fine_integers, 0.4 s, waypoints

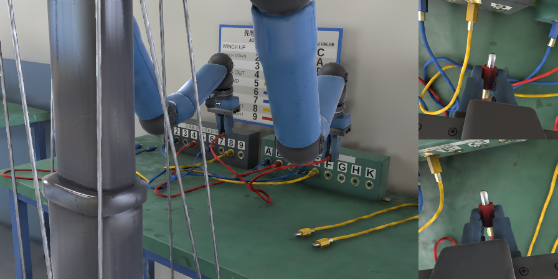R 605 -106 139, 17 0 -99, 0 -100 0, 16. L 608 255 143, 18 1 -98, 0 -100 -1, 17. Base. Camera -582 -592 495, 77 59 -25, 61 -79 2
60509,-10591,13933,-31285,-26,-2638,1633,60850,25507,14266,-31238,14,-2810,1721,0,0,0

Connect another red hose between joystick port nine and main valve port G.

63699,-10699,8163,-31289,-39,-2661,22,64074,25363,8514,-31239,27,-2830,0,-23,-4,1
